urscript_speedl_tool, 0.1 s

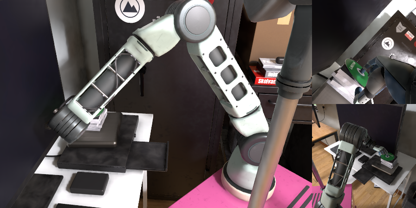R -232 475 752, 1 82 58, 1 -58 82, 28, tips 12 7 93, 18 59 105, 5 36 62, -9 34 56, -18 33 50. Camera 600, 0 50 87, 100 -1 0

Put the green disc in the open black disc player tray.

speedl(in_tool([0.000, 0.004, -0.001, 0.57, 0.00, 0.00]), a=5)
rq_move(166)
set_thumb([0.000, 0.000, 0.000])
set_index([0.000, 0.000, 0.000])
set_middle([0.000, 0.000, 0.000])
set_ring([0.000, 0.000, 0.000])
set_little([0.000, 0.000, 0.000])
